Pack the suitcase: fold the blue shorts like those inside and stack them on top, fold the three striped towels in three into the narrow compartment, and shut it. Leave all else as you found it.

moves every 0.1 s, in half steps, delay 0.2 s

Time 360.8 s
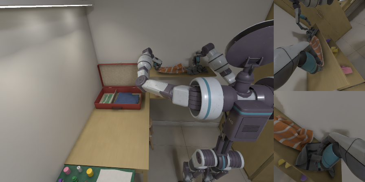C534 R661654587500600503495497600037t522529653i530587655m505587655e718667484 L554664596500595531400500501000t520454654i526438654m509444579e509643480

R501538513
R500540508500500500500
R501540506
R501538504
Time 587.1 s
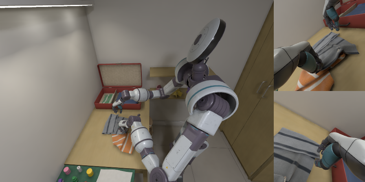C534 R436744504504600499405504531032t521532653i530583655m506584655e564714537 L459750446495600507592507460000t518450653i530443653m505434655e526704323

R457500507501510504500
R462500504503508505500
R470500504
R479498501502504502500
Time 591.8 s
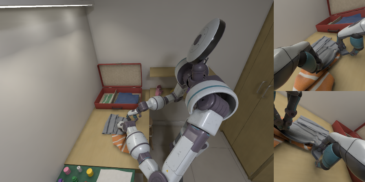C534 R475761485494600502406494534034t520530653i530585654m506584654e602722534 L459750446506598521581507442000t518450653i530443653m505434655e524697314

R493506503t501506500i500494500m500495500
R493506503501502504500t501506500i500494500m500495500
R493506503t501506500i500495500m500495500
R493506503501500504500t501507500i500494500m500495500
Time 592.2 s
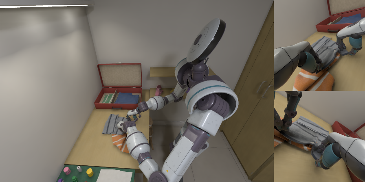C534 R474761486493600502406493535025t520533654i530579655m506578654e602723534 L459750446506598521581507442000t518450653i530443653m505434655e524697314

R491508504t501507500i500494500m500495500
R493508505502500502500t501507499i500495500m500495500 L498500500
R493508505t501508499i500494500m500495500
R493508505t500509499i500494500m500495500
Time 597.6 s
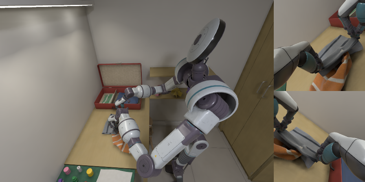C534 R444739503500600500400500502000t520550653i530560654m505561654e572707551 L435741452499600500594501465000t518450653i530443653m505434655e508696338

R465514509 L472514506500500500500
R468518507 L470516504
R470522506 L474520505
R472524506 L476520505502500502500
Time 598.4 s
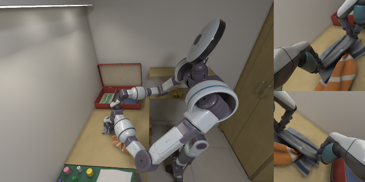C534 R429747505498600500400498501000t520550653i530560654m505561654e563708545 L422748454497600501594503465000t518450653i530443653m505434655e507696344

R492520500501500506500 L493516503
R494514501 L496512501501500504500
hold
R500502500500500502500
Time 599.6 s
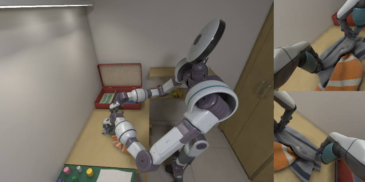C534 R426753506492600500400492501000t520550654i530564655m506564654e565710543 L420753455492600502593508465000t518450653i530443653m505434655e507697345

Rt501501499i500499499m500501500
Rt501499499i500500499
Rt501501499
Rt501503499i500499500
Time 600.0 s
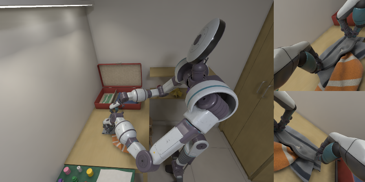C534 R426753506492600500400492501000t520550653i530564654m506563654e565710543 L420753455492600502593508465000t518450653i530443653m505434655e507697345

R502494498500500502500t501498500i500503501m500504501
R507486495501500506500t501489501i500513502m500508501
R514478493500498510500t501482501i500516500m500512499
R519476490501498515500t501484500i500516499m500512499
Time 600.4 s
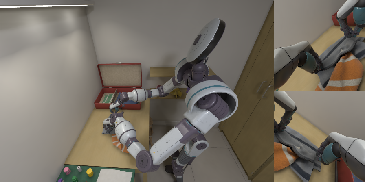C534 R426751505490600500400490501000t520548653i530568655m506567654e566710544 L420753455492600502593508465000t518450653i530443653m505434655e507697345

R524478485500498520500m500513500
R527486479498496526500i500504500
R528496476499496531500t500499500
R525502473499496531500
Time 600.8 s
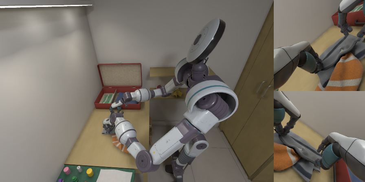C534 R431747502476597499403476499030t521532653i530584654m506582654e576713545 L420753455493600502593508465000t518450653i530443653m505434655e507697345

R519510478500496529500
R513518487500496527500
R508526494500498518500
R503530497
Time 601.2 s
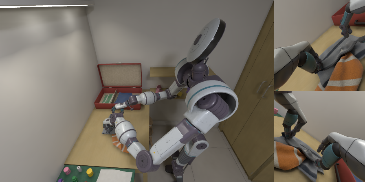C534 R434748498456590498410456496031t521532653i530583655m506584654e589719540 L420753455492600502593508465000t518450653i530443653m505434655e507697345

R500526500
R498520500
R500518500
R500518500
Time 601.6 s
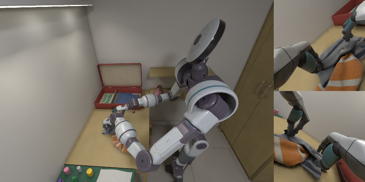C534 R434753497453588498412453496031t521532653i530583655m506584654e592721536 L420753455492600502593508465000t518450653i530443653m505434655e507697345

R500514500
R498508500
R492504500
R484500500
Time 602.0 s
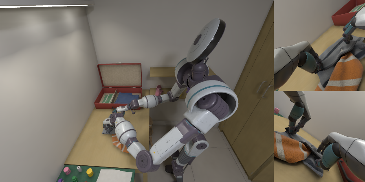C534 R434756497453588498412453496031t521532653i530583655m506584654e592721535 L420753455492600502593508465000t518450653i530443653m505434655e507697345

R479500501
R479500501
R488500499e484494507
Re492494508
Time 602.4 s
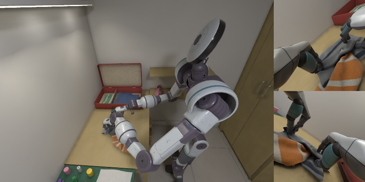C534 R431756497453588498412453496031t521532653i530583655m506584654e589722535 L420753455492600502593508465000t518450653i530443653m505434655e507697345

hold
R500500500
hold
Rt500501500i500498500m500499500
R496502499t500505500i500494500m500496500
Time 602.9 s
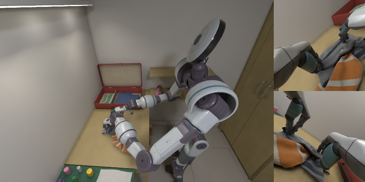C534 R429756497453588498412453496031t521532653i530583655m506584654e587721536 L420753455492600502593508465000t518450653i530443653m505434655e507697345

R494502499
R494502501i500494499m500495500
R494502501t500503500i500494499m500495500
Rt500503500i500495500
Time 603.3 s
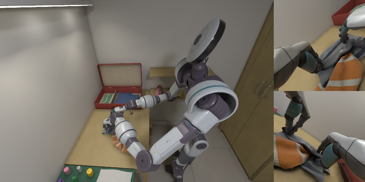C534 R429756497453588498412453496023t521536653i530578655m506580654e587721535 L420753455492600502593508465000t518450653i530443653m505434655e507697345

R500500500t500503500m500495500
R503500503t500504500i500496500m500495500
R504498501t500504500i500495500m500495500
R506498501t500504500i500495500m500495500
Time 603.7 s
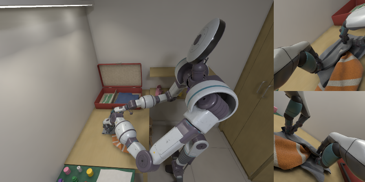C534 R428756497453588498412453496013t521539653i530572655m506574654e586721535 L420753455492600502593508465000t518450653i530443653m505434655e507697345

R506498499t500504500i500495500m500495500
Rt500505500i500494500m500495500
R502498500t500505500i500494500m500495500
R502498500t500507500i500493499m500494500
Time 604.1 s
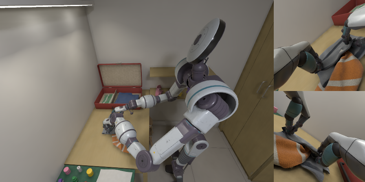C534 R429756497453588498412453496006t521542654i530568655m506568655e587721535 L420753455492600502593508465000t518450653i530443653m505434655e507697345

Rt500508499m500494499
Rt500508498i499493498m500498499
Rt502519494i499486495m500494497
Rt503529490i498480492m501491496
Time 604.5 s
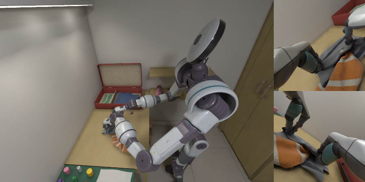C534 R430756497453588498412453496002t521543655i530565656m506565655e587721536 L420753455492600502593508465000t518450653i530443653m505434655e507697345

Rt503532487i498477490m501490494
Rm501491495
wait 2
R498494502500500498500
R497486503499500494500 L500496500500500498500
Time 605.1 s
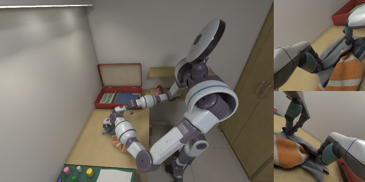C534 R430756497453588498412453496000t521545654i530564655m506562654e587721536 L420753455492600502593508465000t518450653i530443653m505434655e507697345

R495480505500500492500 L498494502
R493476505500500490500 L498494502498500498500
R490472506501502486500 L500496500499500496500
R488472508500502482500 L498492500499500496500
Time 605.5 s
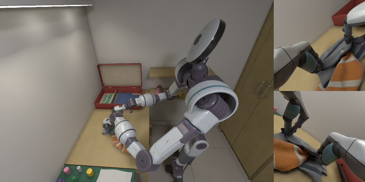C534 R429752498458591498409458496000t521545654i530564655m506562654e584718539 L420752455494600502593506465000t518450653i530443653m505434655e507697345

R480480508501502476500 L496492499497500493500
R471488510501504469500 L494494501497500493500
R467494511499504467500 L489494502497500493500
R465496511501504467500 L490498500497500493500
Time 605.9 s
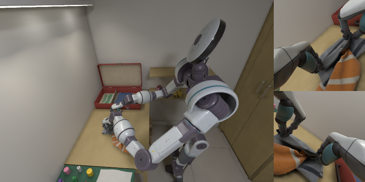C534 R425748500474597499403474498000t521545654i530564655m506562654e571712543 L419750455498600500594502465000t518450653i530443653m505434655e505695346

R465498509501504469500 L490500500497500493500
R467500509500504471500 L490502500497500493500
R470508508500502473500 L488502499499500496500
R474514506501502478500 L490506500499500496500
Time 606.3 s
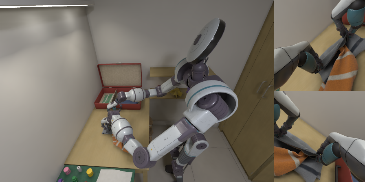C534 R419748502497600500400497501000t521545654i530564655m506561653e554707541 L417750455503600499594497465000t518450653i530443653m505434655e502693349

R478518505500502484500 L490510500
R483516504501502488500 L492508500498500498500
R488512506500502492500 L494504501
R493508505499500494500 L496504499
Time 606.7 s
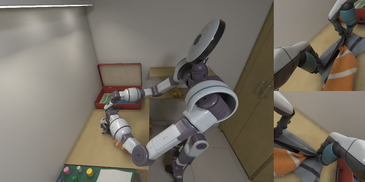C534 R415752503511599500401511502000t521545654i530563655m506561653e544704537 L415752455506600498593494465000t518450653i530443653m505434655e501693351

hold
hold
R498498500
hold
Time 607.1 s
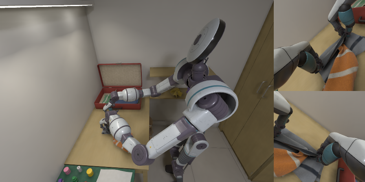C534 R414753503514599499401514502000t521545654i530563655m506561653e542703536 L414752455506600498593494465000t518450653i530443653m505434655e501693352

hold
L498500500
hold
R500500502502500502500t503529489i499481492m500494497 Lt506474490i499511495m501509496
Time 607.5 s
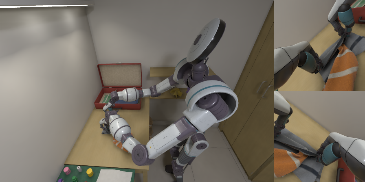C534 R414753503514599499401514502000t521545654i530563655m506561653e542703536 L414752455506600498593494465000t518450653i530443653m505434655e501692352

R500498502502500509500t502515494i500495497m500505499 L500500502503500507500t504489495i500497500m501499498
R500496500500500516500t501494499i501513500m500516501 L500500502505500513500t503510499i500481502m501488499
R500496500501500525500t502485500i503521500m500522502 L500500500506500518500t503519500i500475502m501482500
R498498502500500529500t501482500i501520500m500518501 L496498499507498522500t502524501i500476501m500482500
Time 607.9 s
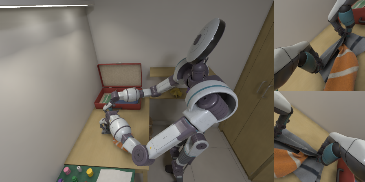C534 R413752503507600500400507502002t520545653i529567655m506567653e545704537 L414752456501600499594499465000t519449652i531438654m506429654e503694351

R498500502499500531500i500515499m500513500 L495498503509500525500t500516501i499481499m500487500e521518478
R496502501501500531500t500495500i500505499m500506500 L495500503509500525500t500506500i499492499m500495500
R492502498501500531500 L491500502509500525500i499498500m500500501
R488500499500500529500t500501500 L487502501509500523500m500502500
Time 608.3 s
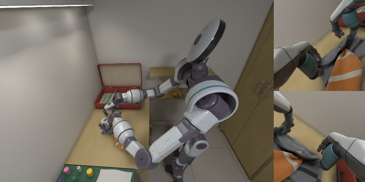C534 R412752504488599500401488502038t521528653i530587655m506586654e552708538 L412752456486599505593514465038t521471653i530413654m506412654e506697347

R486502499501500523500 L483500502508500520500
R481500502500500516500 L481500504507500516500
R477502503501500515500 L476500505505500513500
R472500504501500513500 L474502505504500511500
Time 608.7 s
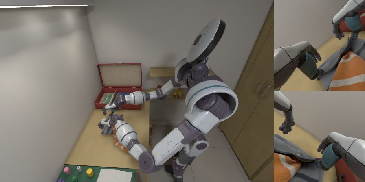C534 R407752504469595501405469502038t521529653i530587654m506587654e560713536 L408751457470595511589532467038t522471653i530413655m506413654e511702345

R473502502 L472504504503500507500
R471500502499500504500 L472500504
R475500503 L474498505e485488511
R479498503 L477498503e486486509
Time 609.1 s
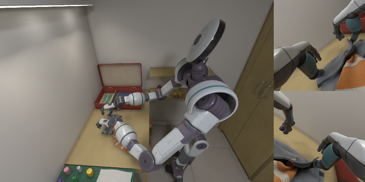C534 R402751505463593501407463502038t521529653i530587654m506587654e558714534 L403752458465593513587537467038t522471653i530413655m506413654e512703348

R474486505 L475484503
R475470503 L476468505
R479460501 L479460501
R483448502 L484450500
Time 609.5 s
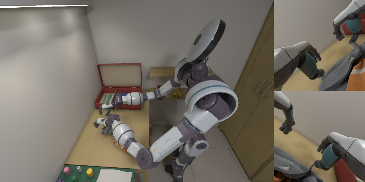C534 R396749505463593501407463502038t521529653i530587654m506587654e553712532 L397749459465593513587537468038t522471653i530413655m506413654e508700350

R487442501 L487444501
R493452503e486482515 L492454500e481478494
R498478502 L496474501
hold
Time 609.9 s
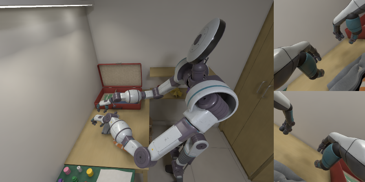C534 R393737506463593501407463502038t521529653i530587654m506587654e548707535 L394737459465593513587537468038t522471653i530413655m506413654e503694350

hold
R498496500
hold
L500500498
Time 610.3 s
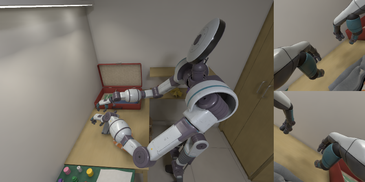C534 R393737506463593501407463502038t521529653i530587654m506587654e548707535 L394737459465593513587537468038t522471653i530413655m506413654e503694349

R511496496501500496500 L503494486498502498500
R525486491499502494500 L505484468499504496500
R538474484500502492500 L509472449497506493500
R554472479501504488500 L516468430496508491500
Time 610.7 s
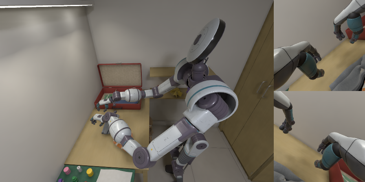C534 R394736505464593501407464502038t521529653i530587654m506587654e548707535 L394736457466593512587536467038t522471653i530413655m506413654e503693348

R563468477499504485500 L522462419496510489500e497454411
R569468475500504484500 L528462412495512487500e499446405
R576472474500504482500 L530464410493512486500e504446407
R578478470498506481500 L536470412493512486500e512448410
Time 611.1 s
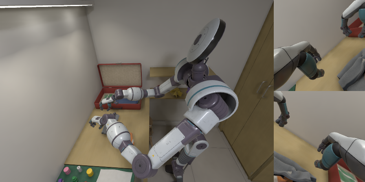C534 R406729501472596501404472505038t521529653i530587654m506587654e552708538 L398728442473596512587530460038t522471653i530413655m506413654e503687333

R583484469498506483500 L544478412495514487500e522452413
R587490470500504484500 L550486413495514487500e530456412
R589498469499502485500 L556496414496512489500e537462416
R589502469499502487500 L562500417498510491500e545468418
